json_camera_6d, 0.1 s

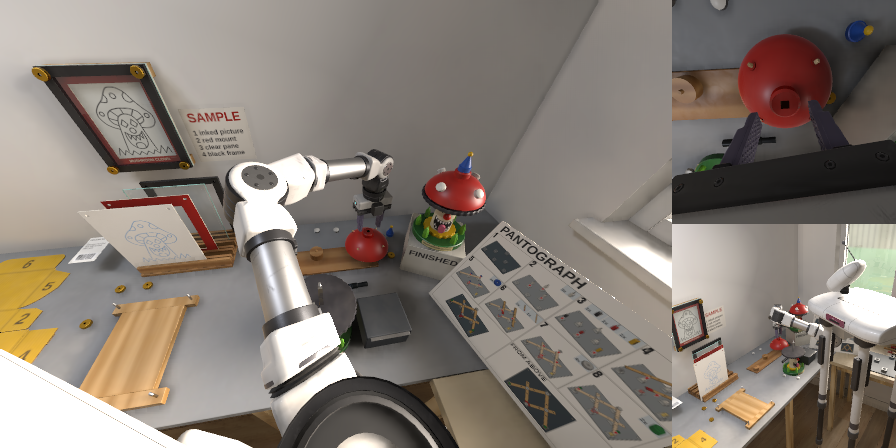R 111 4 754, -1 74 67, 95 -21 24, 56. Base. Head 18 43. Camera 1416, 0 -74 -68
{"arm": {"position": [0.111, 0.004, 0.754], "rotation": [-0.314, -0.642, 0.699, 0.949, -0.208, 0.235], "gripper": 0.056}, "base": [0.000, 0.000, 0.000], "head": [0.313, 0.745]}

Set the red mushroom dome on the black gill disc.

{"arm": {"position": [0.113, 0.022, 0.773], "rotation": [-0.313, -0.643, 0.699, 0.950, -0.207, 0.234], "gripper": 0.056}, "base": [0.000, 0.000, 0.000], "head": [0.313, 0.745]}
